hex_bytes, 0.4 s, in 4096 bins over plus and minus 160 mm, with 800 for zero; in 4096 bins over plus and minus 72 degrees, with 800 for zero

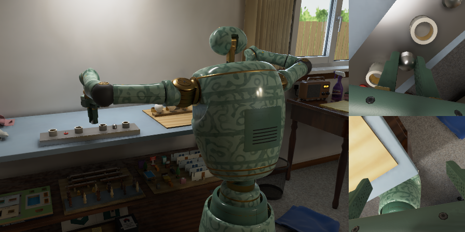R 450 351 1789, -1 100 0, 100 1 8, 110. L -387 438 1401, 2 100 1, 78 -1 -62, 23. Base. Camera 522, 0 28 96, 100 -1 0

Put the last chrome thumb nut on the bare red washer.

80080080080080080000039F5667FC8018035EEFFF800800800
